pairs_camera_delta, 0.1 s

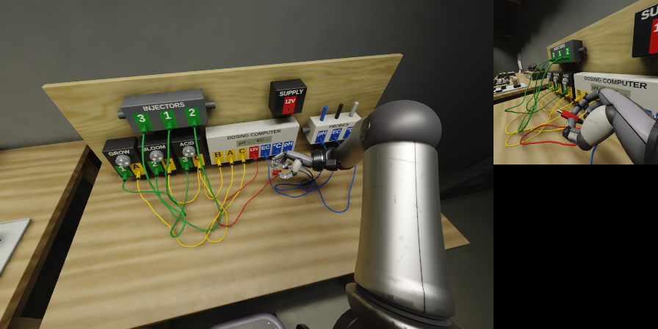R 85 26 603, -74 66 8, -60 -72 36, 3, tips 14 27 91, 16 46 93, 5 38 52, -8 37 47. Base. Head -12 48. Camera 603, 0 -67 -74

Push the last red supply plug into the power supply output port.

position x=+0 y=-14 z=+5 rotation rx=+0.7 ry=+8.9 rz=+14.8 grip=-3 thumb thumb_x=+2 thumb_y=+12 thumb_z=-6 index index_x=+2 index_y=-12 index_z=-8 middle middle_x=+0 middle_y=+0 middle_z=+0 ring ring_x=+0 ring_y=+0 ring_z=+0 | base forward=+0 left=+0 turn_left=+0.0
